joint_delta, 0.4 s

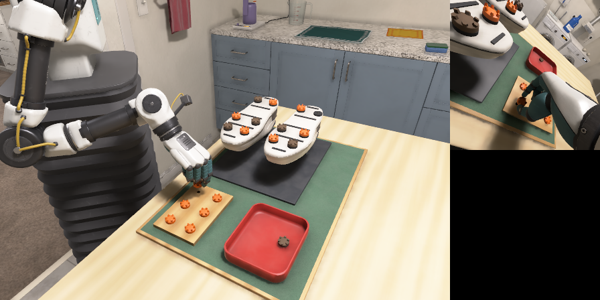R joints -29 15 131 -17 -79 56, 267 -339 918, 0 1 -100, 70 -71 0, 10, tips 15 28 124, 16 64 125, 6 44 68, -10 40 61, -21 39 55. Torso joints 453. Base. Camera 217 -991 1445, 15 82 -56, 98 -21 -4

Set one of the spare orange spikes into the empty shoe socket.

R580640586694425382490t500504499i500496499m500500498r500501499l500500499 B500500500
